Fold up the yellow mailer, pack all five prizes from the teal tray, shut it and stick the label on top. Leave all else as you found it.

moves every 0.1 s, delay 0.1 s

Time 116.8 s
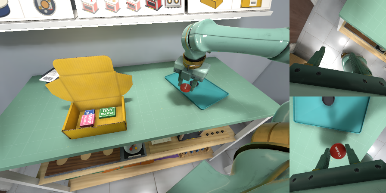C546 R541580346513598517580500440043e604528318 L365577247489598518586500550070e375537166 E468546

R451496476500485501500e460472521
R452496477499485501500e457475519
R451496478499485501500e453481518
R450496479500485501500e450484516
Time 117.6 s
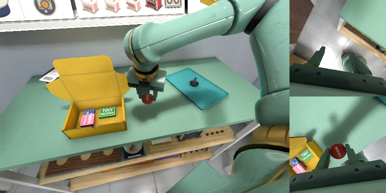C546 R498578329505598521598499479043e565511334 L365577247489598518586500550070e375537166 E468546

R447500487499485501500
R447500487500485501500
R449504488501486501500
R452512489501487501500e455517497
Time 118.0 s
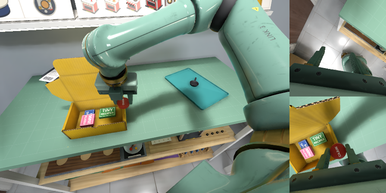C546 R475577323501598520600499501043e543510335 L365577247489598518586500550070e375537166 E468546

R465526492500490501500
R483541496
R495547499500498501500
R500543499
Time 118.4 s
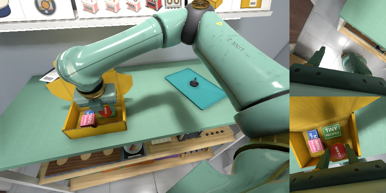C546 R461591320498598521599499514043e528523336 L365578247489598518586500550070e375537166 E468546

R501535499
R501527499
R500517500
R500507500
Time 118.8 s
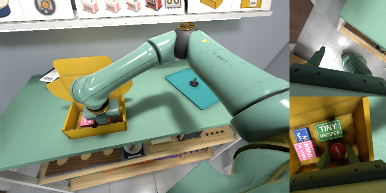C546 R461604320497598521599499515043e527530336 L365578247489598518586500550070e375537166 E468546

hold
hold
R501500500500500500517
hold
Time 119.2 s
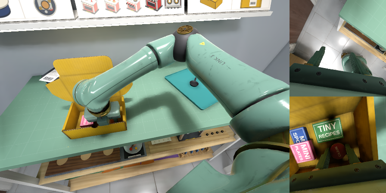C546 R460606320497598521599500515043e527531336 L365578247489598518586500550070e375537166 E468546

hold
hold
R500497499
R500485499
R500471500
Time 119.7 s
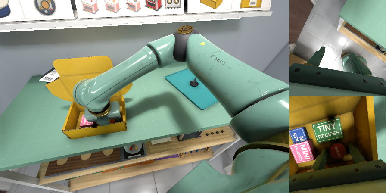C546 R461605320497598521599500515060e527531336 L365578247489598518586500550070e375537166 E468546

R500457500
R502450500e509469497
R512452503500502500500e517471498
R526461506500504500500e527476500
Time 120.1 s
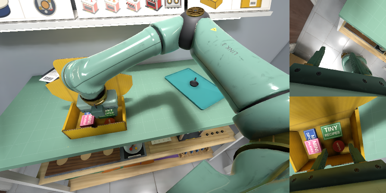C546 R461589320497598521599500515060e529520335 L365577247489598518586500550070e375537166 E468546

R541477509500506500500
R551492511500507499500
R555499513499508499500
R554500514499508499500
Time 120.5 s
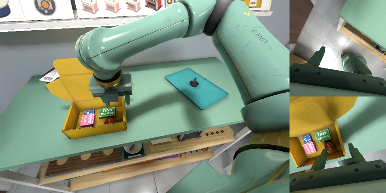C546 R476578323498598521600500508060e546513336 L365577247489598518586500550070e375537166 E468546

R554501517500508499500
R553502520500509499500
R552502523500509499500
R550502526500508499500
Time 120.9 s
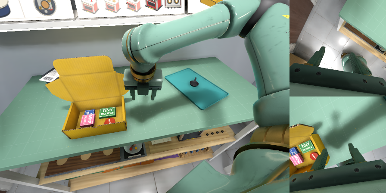C546 R499578330500598521600501496060e570515334 L365577247489598518586500550070e375537166 E468546

R548503529500508499500
R546503532500508499500
R545503534500508499500
R545503535500509499500
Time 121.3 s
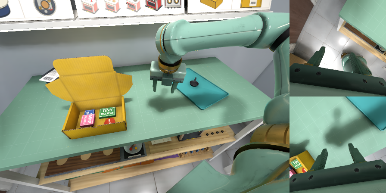C546 R520579342503598520599500484060e591522326 L365577247489598518586500550070e375537166 E468546

R544504536501509499500
R544504536501508499500
R544503536500508499500
R545503536500508499500
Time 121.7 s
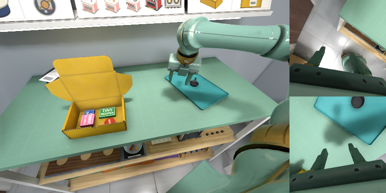C546 R539580357505598520596500472060e603529318 L365577247489598518586500550070e375537166 E468546

R545503536501508499500
R545504536501508500500
R544506535501508500500
R541509533501508499500
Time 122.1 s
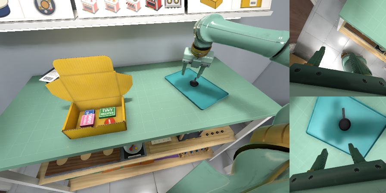C546 R557581372507598519592500462060e608533314 L365577247489598518586500550070e375537166 E468546

R531518525501506499500
R520524515501503499500
R511517507
hold
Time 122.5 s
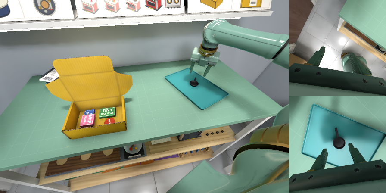C546 R570588382509598518589500454060e609535313 L365577247489598518586500550070e375537166 E468546

R501501500
hold
R500502499500501500513
R499511498
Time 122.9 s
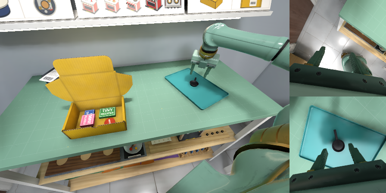C546 R572590383510598519589500454060e609535313 L365577247489598518586500550070e375537166 E468546

R498522497500500500500
R498526498
R499525498
R500521499
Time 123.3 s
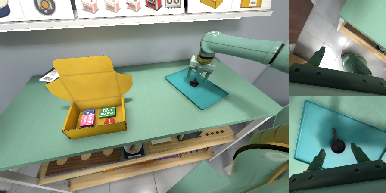C546 R571598382510598518588500453073e608536313 L365577247489598518586500550070e375537166 E468546

R500516499
R500508500
hold
hold
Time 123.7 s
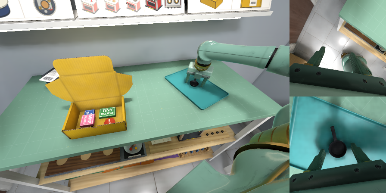C546 R571605382510598518588500453073e608537314 L365577247489598518586500550070e375537166 E468546

hold
R501500499500500500460
R501500499500500500460
R500500500500500500460
R500499500500500500490
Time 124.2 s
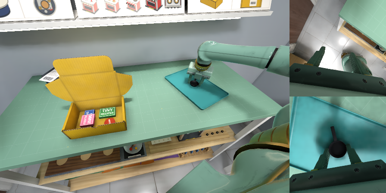C546 R571605382510598519588500453048e608537314 L365577247489598518586500550070e375537166 E468546

R500492500500500500490
R500478500500500500490
R500462499
R499451499
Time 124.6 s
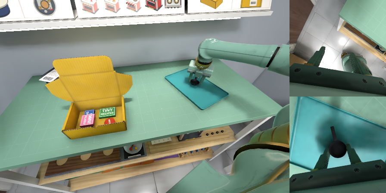C546 R571601382510598519589500453048e608537313 L365577247489598518586500550070e375537166 E468546

R491454491499498500500
R477468477499496500500
R466481466500495500500
R461489461500494500500
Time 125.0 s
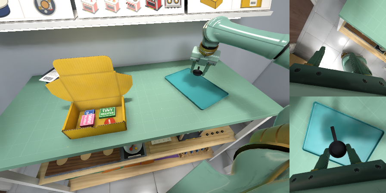C546 R566583378509598519590500456048e609535312 L365577247489598518586500550070e375537166 E468546

R459493460499493500500e495492505 Le500501500
R459494459499493500500
R459494459499493500500
R460495459499493500500
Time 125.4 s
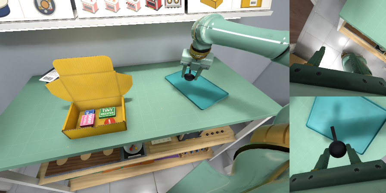C546 R549579361508598520594500465048e608532314 L365577247489598518586500550070e375537166 E468546

R460494460499493500500
R459494460499493501500
R457495461499493501500
R455496463499493500500
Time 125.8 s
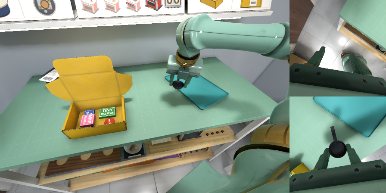C546 R531577345506598521597500475048e600527321 L365577247489598518586500550070e375537166 E468546

R453496467499493500500e454475522
R451497471499493501500e448476519
R449498475500493501500
R447499479500493501500
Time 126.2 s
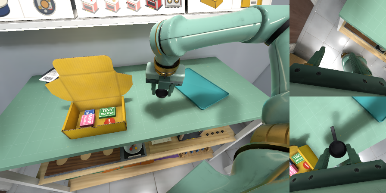C546 R511575331504598521599499485048e581517330 L365577247489598518586500551070e375537166 E468546

R445501483499493501500
R443501487499493501500
R443501490500493501500
R444502490500493501500
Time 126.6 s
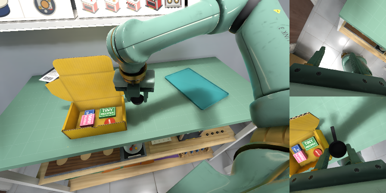C546 R488576325502598520600499495048e556511335 L365577247489598518586500550070e375537166 E468546

R444502490500493501500
R443501490501493501500e447508492
R443502490501493501500
R442502491500493501500
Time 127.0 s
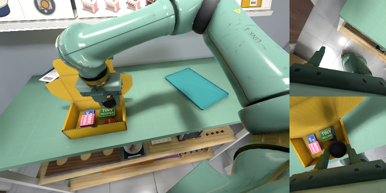C546 R464576321500598521600499504048e532512334 L365577247489598518586500551070e375537166 E468546

R448510492500493501500
R459524494500494502500
R473536497
R488540500501499501500
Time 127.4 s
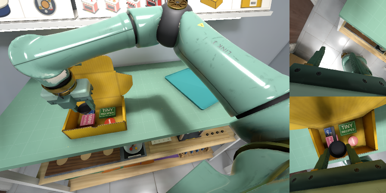C546 R441583318498598520599499514048e511522328 L365577247489598518586500550070e375537166 E468546

R497537500
R500529500
R500518500
R500508499
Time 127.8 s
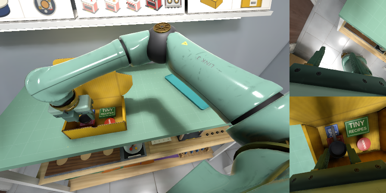C546 R439598318498598521599499515048e509529328 L365577247489598518586500550070e375537166 E468546

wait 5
R501500500
hold
hold
R501500500500500500525
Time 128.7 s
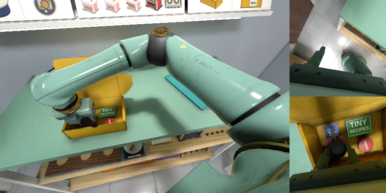C546 R439599318497598521599500515048e509530328 L365577247489598518586500550070e375537166 E468546

hold
hold
hold
R500497499
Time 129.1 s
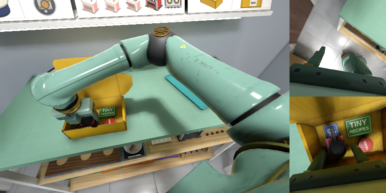C546 R439599318497598521599500515073e509530328 L365577247489598518586500550070e375537166 E468546

R500487499
R501474500
R502460501e506479500
R505454503499499500500
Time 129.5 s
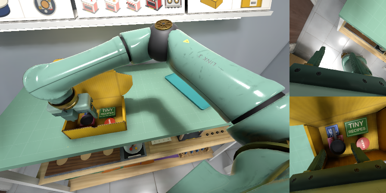C546 R440589318497598521599500515073e511524328 L365577247489598518586500550070e375537166 E468546

R517461511499498501500
R530473518498497502500
R539483524497496503500
R541489526498495503500
